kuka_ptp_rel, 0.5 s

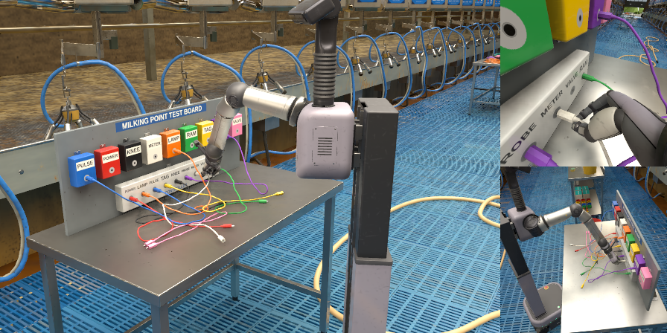R joints 109 15 -25 83 86 16 31, 517 -493 872, 63 -18 -75, -49 -85 -21, 0, tips 12 32 103, 14 43 104, 5 37 56, -8 35 50. Torso joints 821. Base. Camera 121 1473 1530, 10 -95 -30, -100 -10 0

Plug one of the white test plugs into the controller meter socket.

PTP_REL {A1 -0.11, A2 0.16, A3 0.06, A4 -0.45, A5 0.89, A6 0.03, A7 -1.04}
GRIP(10.5)
SET_thumb({thumb_x 0.4, thumb_y -4.9, thumb_z 0.1})
SET_index({index_x -0.5, index_y 5.9, index_z -0.1})
SET_middle({middle_x 0.0, middle_y -1.3, middle_z 2.7})
SET_ring({ring_x 0.1, ring_y -0.2, ring_z 1.7})
